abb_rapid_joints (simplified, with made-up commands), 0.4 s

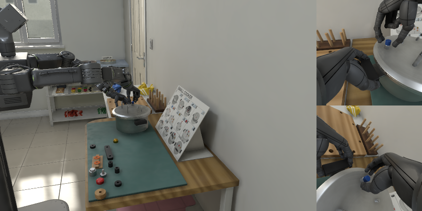R joints 94 17 -108 70 81 -42 32, 651 -6 144, 0 1 -100, 86 50 0, 26, tips 13 20 104, 20 58 106, 5 59 105, -8 34 55, -18 32 50. L joints 89 35 -118 89 44 -16 108, 610 54 90, 0 -64 -77, -100 -1 1, 60, tips 12 -10 104, 17 -83 105, 3 -83 105, -11 -79 102, -23 -79 90. Torso joints 712. Base. Camera 184 -1386 624, 40 86 -33, 91 -42 0
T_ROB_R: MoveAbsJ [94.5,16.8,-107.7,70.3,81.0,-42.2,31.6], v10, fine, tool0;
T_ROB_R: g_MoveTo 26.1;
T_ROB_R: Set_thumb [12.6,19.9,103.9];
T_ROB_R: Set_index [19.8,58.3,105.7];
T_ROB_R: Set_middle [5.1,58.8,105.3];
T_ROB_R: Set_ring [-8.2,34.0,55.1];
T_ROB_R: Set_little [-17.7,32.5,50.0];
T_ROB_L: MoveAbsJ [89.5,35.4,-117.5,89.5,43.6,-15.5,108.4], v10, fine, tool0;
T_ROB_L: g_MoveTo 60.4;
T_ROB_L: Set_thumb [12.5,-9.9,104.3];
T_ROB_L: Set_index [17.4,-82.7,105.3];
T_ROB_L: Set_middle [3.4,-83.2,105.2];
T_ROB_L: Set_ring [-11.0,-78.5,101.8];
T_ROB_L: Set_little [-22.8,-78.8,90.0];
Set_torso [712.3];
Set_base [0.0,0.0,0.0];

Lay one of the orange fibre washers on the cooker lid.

T_ROB_R: MoveAbsJ [95.6,17.1,-106.9,70.7,81.8,-43.5,31.1], v30, fine, tool0;
T_ROB_R: g_MoveTo 26.0;
T_ROB_R: Set_thumb [12.8,19.3,103.9];
T_ROB_R: Set_index [19.7,58.0,105.4];
T_ROB_R: Set_middle [5.1,58.9,105.3];
T_ROB_R: Set_ring [-8.2,34.1,55.1];
T_ROB_R: Set_little [-17.5,32.4,49.9];
T_ROB_L: MoveAbsJ [89.5,35.5,-117.4,89.5,43.5,-15.6,108.4], v10, fine, tool0;
T_ROB_L: g_MoveTo 46.2;
T_ROB_L: Set_thumb [12.5,-12.5,104.3];
T_ROB_L: Set_index [17.4,-79.9,105.2];
T_ROB_L: Set_middle [3.4,-84.1,105.2];
T_ROB_L: Set_ring [-9.9,-78.6,101.8];
T_ROB_L: Set_little [-22.7,-78.9,89.9];
Set_base [0.0,0.1,0.0];
